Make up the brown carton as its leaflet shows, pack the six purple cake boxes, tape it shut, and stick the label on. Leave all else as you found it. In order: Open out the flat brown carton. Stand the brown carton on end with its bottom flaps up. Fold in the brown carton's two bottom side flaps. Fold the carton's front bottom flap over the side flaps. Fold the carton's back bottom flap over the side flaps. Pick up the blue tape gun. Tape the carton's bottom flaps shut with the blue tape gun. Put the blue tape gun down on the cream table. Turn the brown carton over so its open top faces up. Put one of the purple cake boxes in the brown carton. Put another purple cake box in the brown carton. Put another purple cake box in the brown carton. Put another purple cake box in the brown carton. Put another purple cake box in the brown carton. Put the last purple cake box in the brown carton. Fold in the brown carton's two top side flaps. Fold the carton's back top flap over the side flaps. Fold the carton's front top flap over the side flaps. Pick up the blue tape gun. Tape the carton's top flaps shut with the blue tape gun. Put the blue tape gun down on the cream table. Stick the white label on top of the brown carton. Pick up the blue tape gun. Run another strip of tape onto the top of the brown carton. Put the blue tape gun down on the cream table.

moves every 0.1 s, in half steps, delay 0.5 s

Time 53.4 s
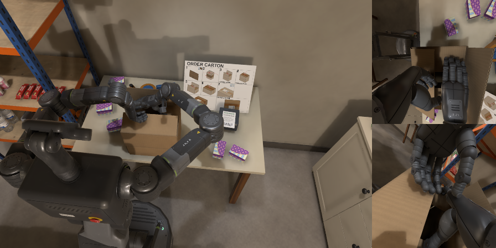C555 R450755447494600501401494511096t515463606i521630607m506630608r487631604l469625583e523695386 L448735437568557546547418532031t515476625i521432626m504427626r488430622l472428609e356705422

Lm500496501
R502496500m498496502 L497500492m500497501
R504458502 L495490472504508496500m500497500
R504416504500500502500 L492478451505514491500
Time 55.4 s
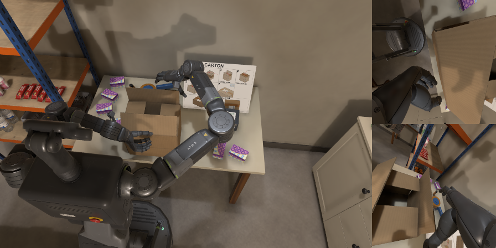C555 R480726460495600502416494554096t515463607i521630607m504630609r487631604l469625583e529682377 L455747406586536537533407514030t515476625i521430626m504430626r488430622l472428609e355719419

R495500472
R495502470i501499501
R494506468
R494510468
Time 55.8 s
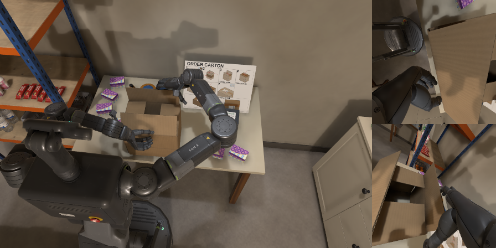C555 R480732456496600503417495555096t515463607i521630607m504630609r487631604l469625583e532685373 L455749409586536536533407514030t515476625i521430626m504430626r488430622l472428609e353720419

R494514466i503498502
R494516466i504497503 Li501501500
R494522466i505495504
R494528466i506494504
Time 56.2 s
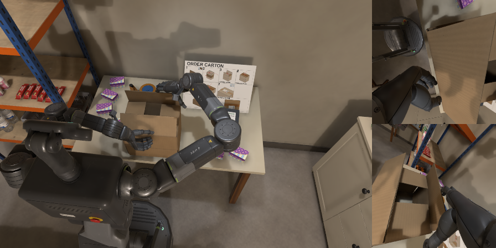C555 R479733450496600503417495555096t515463607i519631606m504630609r487631604l469625583e536684367 L455749409586536536533407515030t515476625i520430625m504430626r488430622l472428609e353721419

R494532468i507494505
R495536470i507493505
R495542472i506493506 L498498502
R496544478i506492506
